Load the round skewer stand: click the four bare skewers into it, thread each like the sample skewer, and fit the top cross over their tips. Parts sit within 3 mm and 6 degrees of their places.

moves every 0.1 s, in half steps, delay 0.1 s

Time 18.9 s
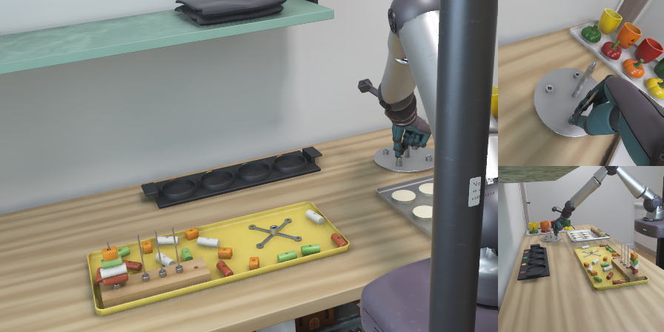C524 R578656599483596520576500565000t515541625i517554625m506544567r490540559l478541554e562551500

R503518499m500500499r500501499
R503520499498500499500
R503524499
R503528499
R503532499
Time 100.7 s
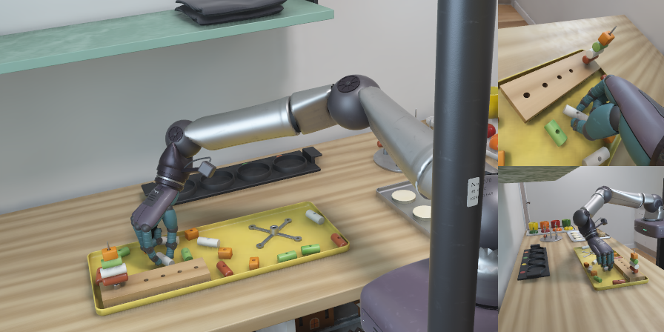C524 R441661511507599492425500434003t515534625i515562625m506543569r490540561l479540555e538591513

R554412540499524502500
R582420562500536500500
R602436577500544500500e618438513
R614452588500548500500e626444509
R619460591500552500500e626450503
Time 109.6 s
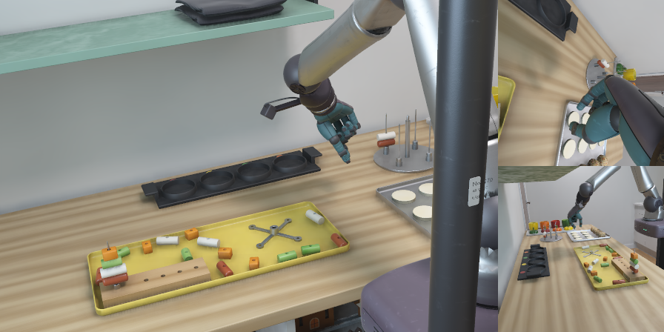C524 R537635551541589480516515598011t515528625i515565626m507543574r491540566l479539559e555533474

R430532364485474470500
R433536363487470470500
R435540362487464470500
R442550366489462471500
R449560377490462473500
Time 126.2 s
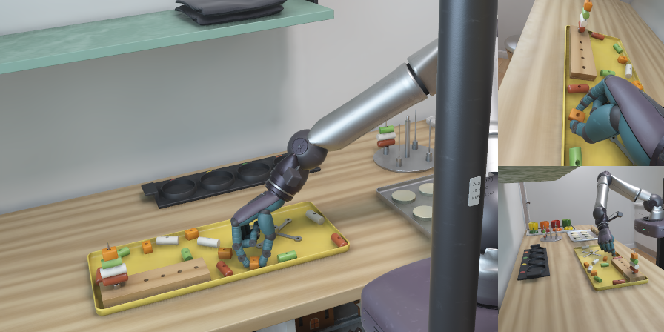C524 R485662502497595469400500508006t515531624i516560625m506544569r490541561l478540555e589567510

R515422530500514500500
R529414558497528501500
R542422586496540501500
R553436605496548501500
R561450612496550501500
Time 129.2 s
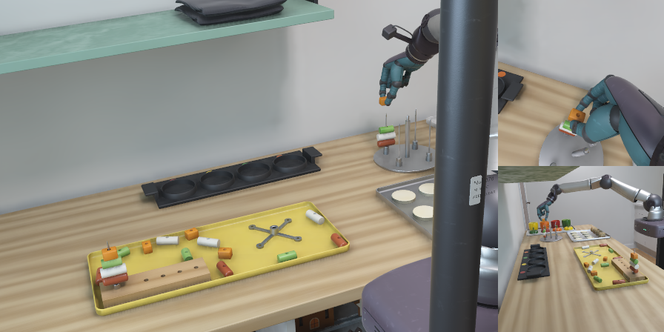C524 R574628619469595494481500598006t515531624i516560625m506544569r490541561l478540555e605572507

hold
R500502500
hold
hold
R496502499494502498500
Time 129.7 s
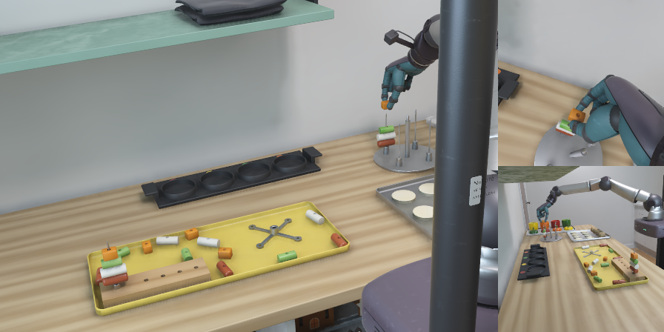C524 R575630620470595495481500598006t515531624i516560625m506544569r490541561l478540555e605574508

R496504499491504497500
R494510498
R497516497492502497500
R499522497
R499526497
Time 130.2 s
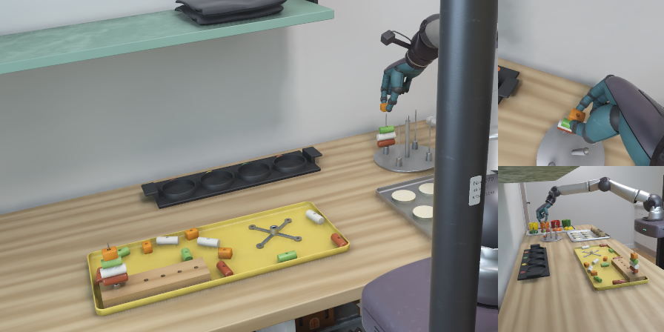C524 R574632620471595491483504598006t515531624i516560625m506544569r490541561l478540555e603575510

R499538497
R499546497
R501546498
R499538497t501504499i500498500
R499524497t500501500i500499500
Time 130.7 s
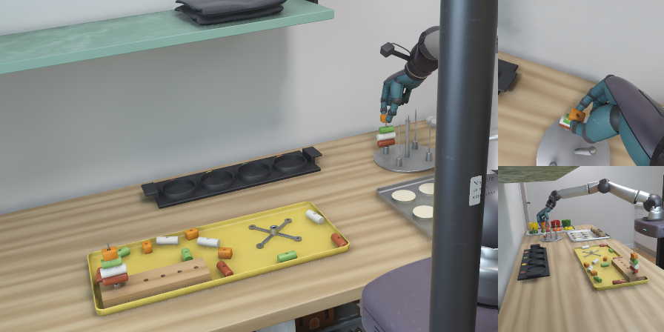C524 R574640620471595490483505598006t515531624i516560625m506544569r490541561l478540555e603578511

R499512496t500499500i500501500
Rt500496500i500503500
hold
Ri500503500
Rm500500502r500500502l500500502
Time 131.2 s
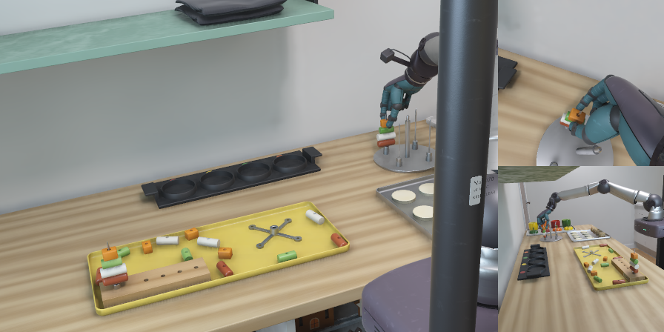C524 R574642620471595490483505598011t515527624i516564625m506544569r490541561l478540555e604579511

Ri499502500m500499503r500499503
Ri499502500m500499503r500499503
Rm500500502r500500502l500500501
Rm500500502r500500502
Rm500501502l500500501
hold
Rl501499501
Rt500501500l501499501
R501494498
R501470498
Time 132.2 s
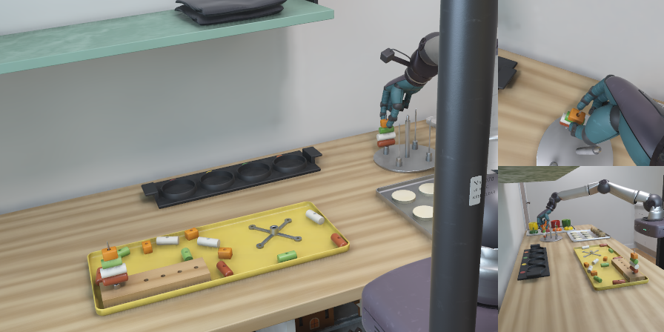C524 R574642620471595490483505598013t515527624i515567626m506544574r490540566l479540559e604579511

R497442497i500499500
R488412485501494504500t500504499i501495499m500500499r500500499l500500499
R476400471499488508500t500501500i500499500m500500501r499500500l500500501
R455416447499476515500m500500501l500500501
R434444422500466519500r500500501e541468467
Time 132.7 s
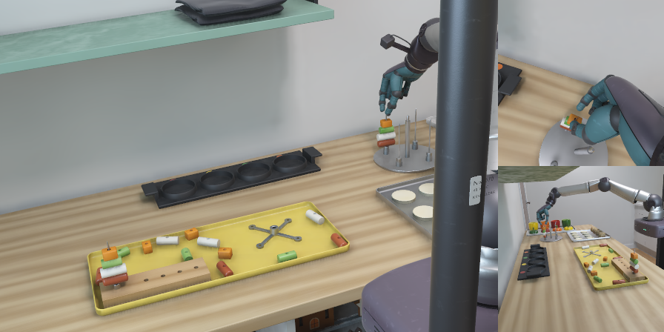C524 R573632619470595489481505598009t516530624i516564625m506543574r490540566l479539559e603575509

R419474404499458523500
R409492395499452523500
R403504389497450520500
R399510387496448518500
R398514385495448515500
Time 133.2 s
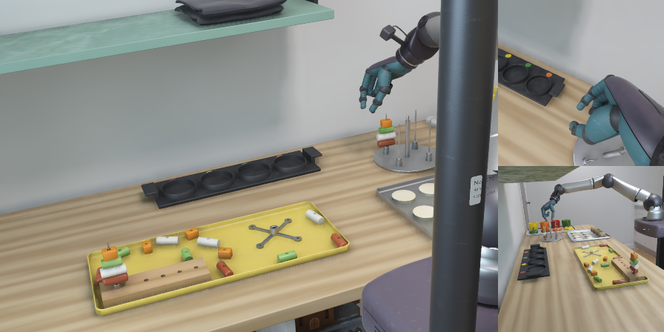C524 R558626602462590480455501590011t515529624i515565626m506543575r490540566l479539560e611570503

R398514385495446515500
R396516384495446513500
R394518383496446511500e503522510
R394518383499446508500
R392518383500446506500
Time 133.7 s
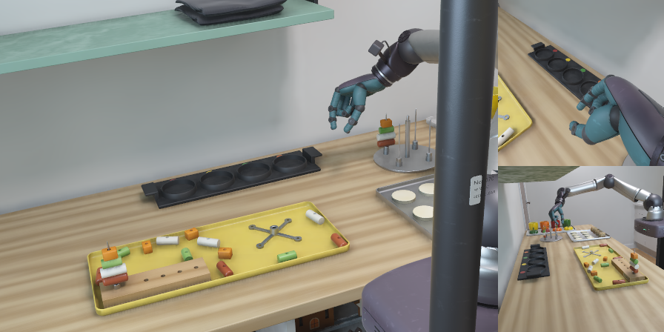C524 R540628582463586465430499571011t515529624i515565626m506543575r490540566l479539560e614571502

R395518382502446505500
R393518381503446503500
R393518381505448504500
R393518381508448503500
R393518381509448503500
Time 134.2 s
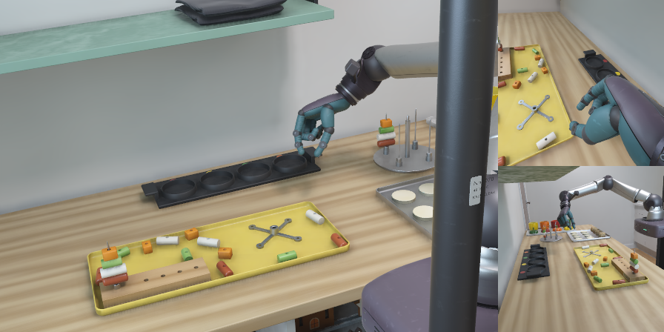C524 R517632557476586454408495538011t515529624i515565626m506543575r490540566l479539560e610573505

R393518379512448502500e446510528
R395520380514448503500
R395520380518448504500
R397520380519448506500
R397522380521450507500
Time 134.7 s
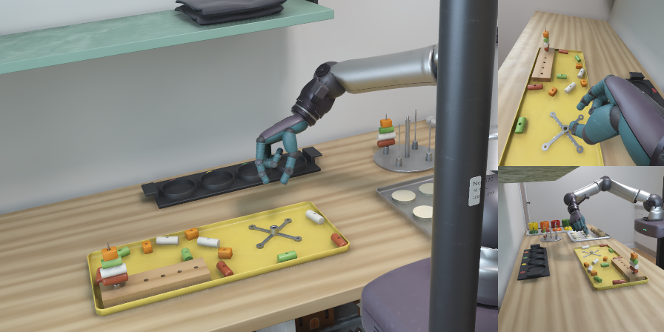C524 R497637535491589455400492504011t515529624i515565626m506543575r490540566l479539560e600575510

R401524382522452510500
R403528382523454512500
R407540388525456515500
R415552397525458515500
R435562419519468513500e438538521
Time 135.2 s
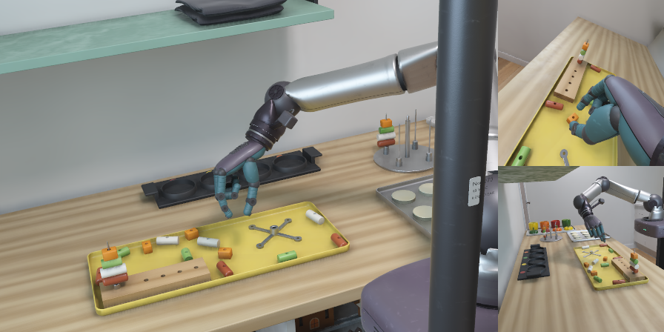C524 R478642513498595467405488471011t515529624i515565626m506543575r490540566l479539560e585576515

R459564446512480508500
R480548472
R494528487503496503500
hold
R501502498
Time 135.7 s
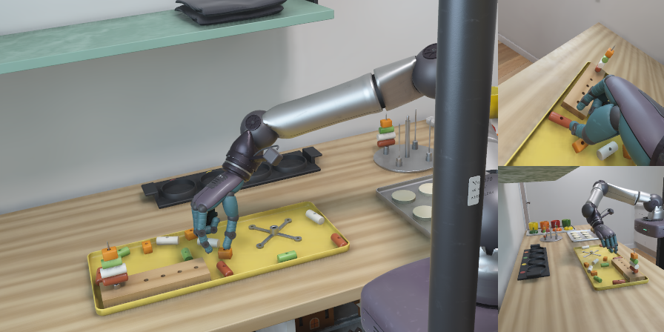C524 R469653503497597475411486456011t515529624i515565626m506543575r490540566l479539560e577582518

hold
hold
hold
R503498499
R504498501
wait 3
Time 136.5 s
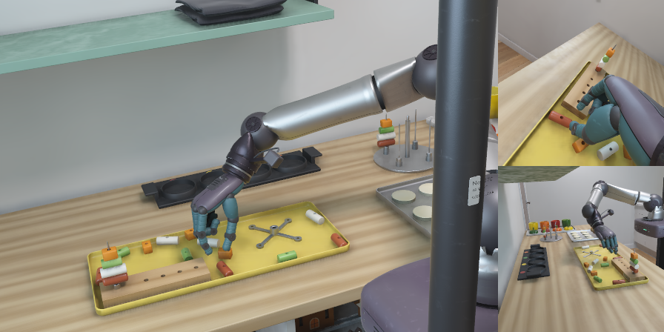C524 R469653503497597476411486456011t515529624i515565626m506543575r490540566l479539560e577582518

hold
R510506484
R519516470
R519528469
R517536476
R509538486
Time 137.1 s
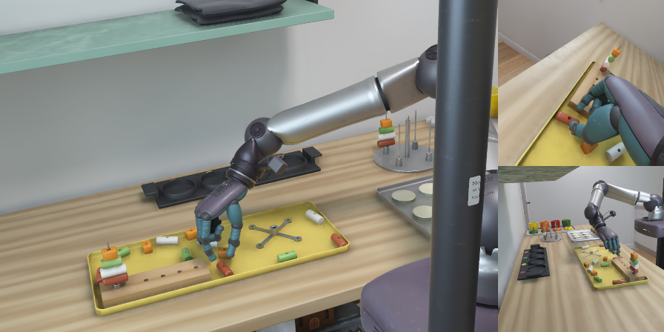C524 R471656500497597476411486456011t515529624i515565626m506543575r490540566l479539560e578582518

R504534493
hold
R503512497
R503504499500500500500
Rt500505500i500495500
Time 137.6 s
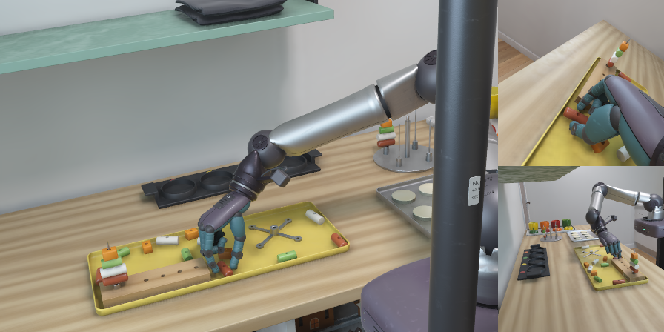C524 R471661499497597475411486456011t515529624i515565626m506543575r490540566l479539560e578584519

hold
R501498498t499505500i500495500
Rt500503499i501496499m500500499r500500499l500500499
Rm500500497r500500497l500500497
Rt501506498i501494498
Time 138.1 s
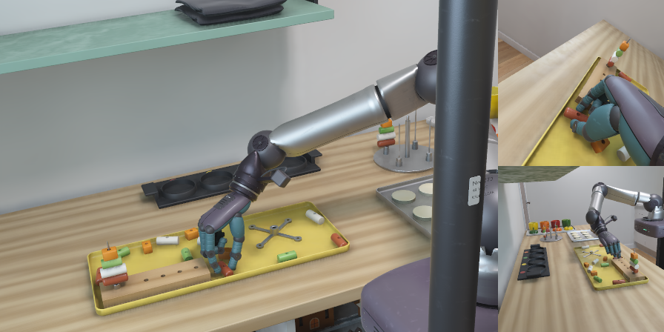C524 R471661499497597475411486456006t515532625i515562626m506544574r490540566l479539560e578585519

Rm500500497r500500497l501500497
Ri500495499m500500497r500500497
Rm500500497r500501498l500501498
hold
hold
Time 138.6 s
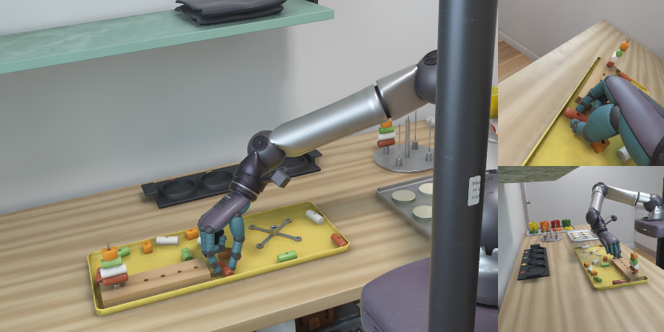C524 R471661499497597475411486456005t515532624i515561626m506544569r490541561l479540555e578585519

R503474499
R506446502500502500500
R520416515500510500500
R540400533500518500500
R567406559500532500500
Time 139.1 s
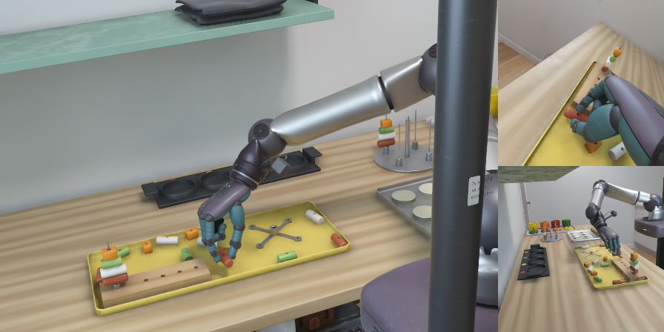C524 R472653500497597475410486458005t515532624i515561626m506544569r490541561l478540555e579581517

R587424578500542500500e609446455
R604442593500550500500
R610454599500552500500
R611462601500554500500
R613468602500554500500
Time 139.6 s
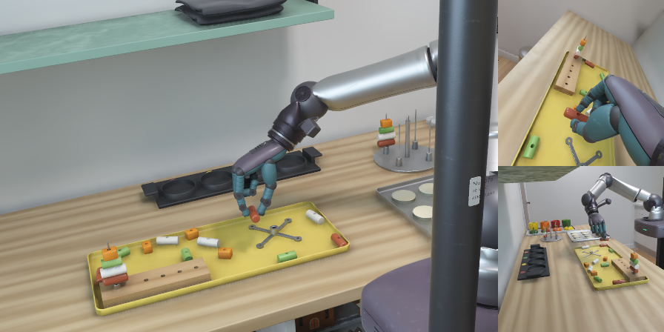C524 R489640516490597478402486485005t515532624i515561626m506544569r490541561l478540555e599570508

R613470602500554500500
R613470602500554500500
R612472600500554500500
R612472600500554500500
R612472600500554500500
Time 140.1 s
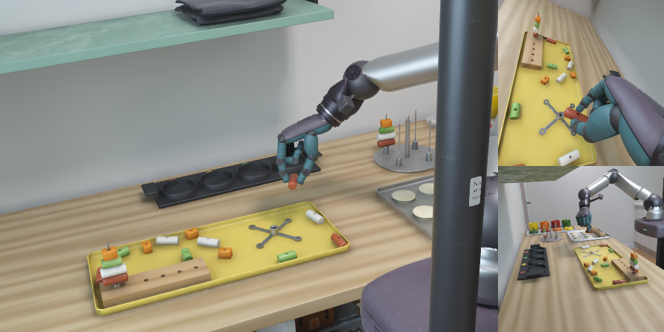C524 R508635534483597482403486518005t515532624i515561626m506544569r490541561l478540555e615563496

R613472602500554500500
R611472601500554500500
R611472601500554500500
R612474600501554498500
R612474600501556498500
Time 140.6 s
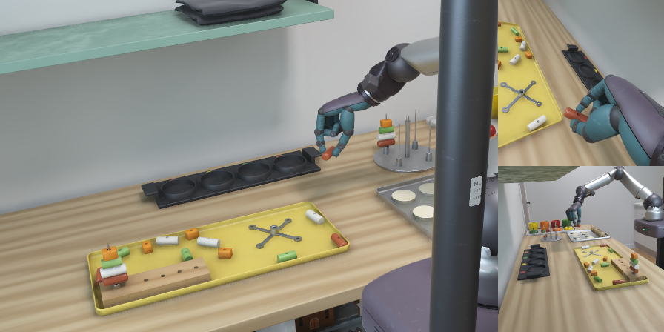C524 R532629556477597490417486554005t515532624i515561626m506544569r490541561l478540555e622557485

R610474599501556498500e498478476
R609474601500556500500e493480483
R609476601500554500500
R609476601500554500500
R610478599501554498500
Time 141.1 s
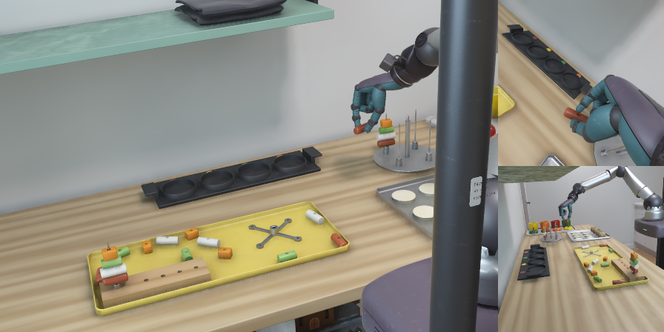C524 R553625576475597498442487580005t515532624i515561626m506544569r490541561l478540555e622553480

R608482598501554498500
R607494596503554499500
R600510591503550499500
R577530571503538499500
R550546545501526498500
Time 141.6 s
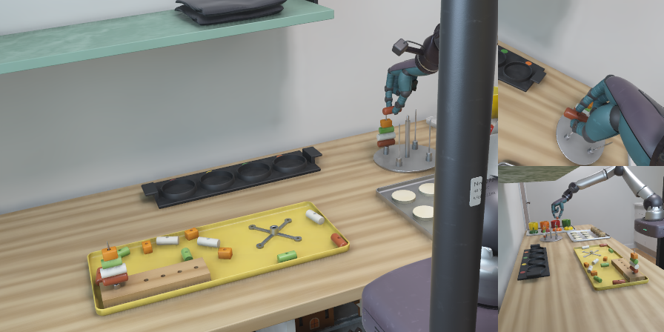C524 R574624595476597507473487595005t515532624i515561626m506544569r490541561l478540555e616551483

R525540521
hold
R504510501
hold
hold
